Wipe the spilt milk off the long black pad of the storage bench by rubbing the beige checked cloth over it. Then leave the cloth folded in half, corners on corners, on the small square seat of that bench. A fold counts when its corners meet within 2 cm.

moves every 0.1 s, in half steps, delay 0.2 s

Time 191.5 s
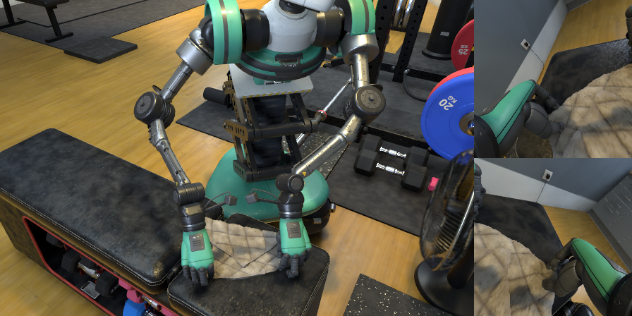C537 R482703390507600503516502401019t515515624i521546624m504551626r488547622l472549609e439636487 L531701398493600500485499599028t514485624i521451625m504433625r487453622l472451609e591625476

Rt503540489i497485493m500493495 Lm500506500
Rt506553479i497479488m501490493 Lm500506500
Rt506548479i497484490m501490495 L500506502m500506500
L500508502502498502500m500506499
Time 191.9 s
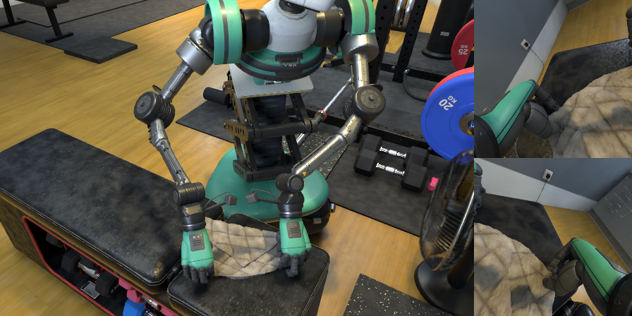C537 R481703391506600504516503401003t515525624i521542622m504545623r488547622l472549609e438636487 L531701398494600500485499599026t514485624i521453625m504436626r487453622l472451609e591625476

R500506496t505545478i497482489m502491496 Lm500506499
Rt505545478 Lm500506500
Lm500505500
Rt505545478 Lm500505500
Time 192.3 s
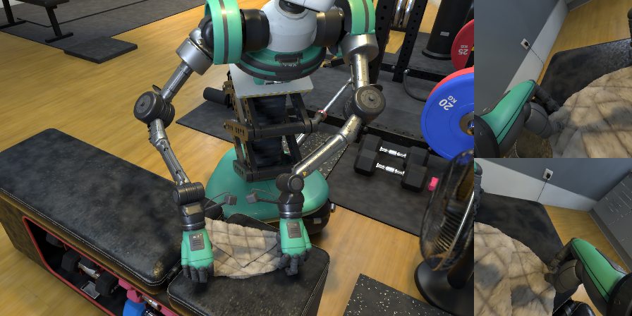C537 R481703391507600504516503401001t515528624i521543623m504544623r488547622l472549609e438636487 L531701398493600500484498599022t514485624i521453625m504442625r487453622l472451609e591625476

R500506498t505545478 L500508502m500506500
hold
L500508502m500505500
Rt505545477 Lm500506500
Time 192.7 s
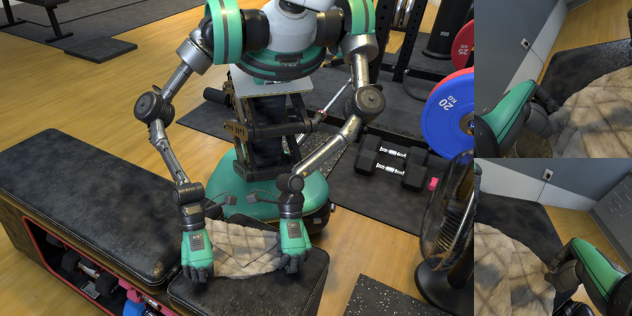C537 R481703391507600504516503401001t516528624i521544623m504544624r488547622l472549609e438636487 L531701398493600500484498599020t514485624i521453625m504447626r487453622l472451609e591625476

Lt501487499i499503499m500502499
Lt503469494i498511495m501505497
Lt505454485i497519490m501509494
Lt507450479i498520488m501510494
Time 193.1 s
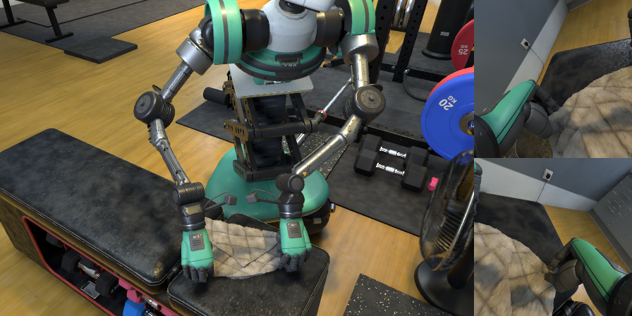C537 R481703391507600504516503401001t516528624i521544623m504544624r488547622l472549609e438636487 L530701398493600501484498599015t514483624i521454624m504451625r487453622l472451609e591625476

Lt506456480m501509496
Lt506457479m501507497
Lt506456479m501508497
hold
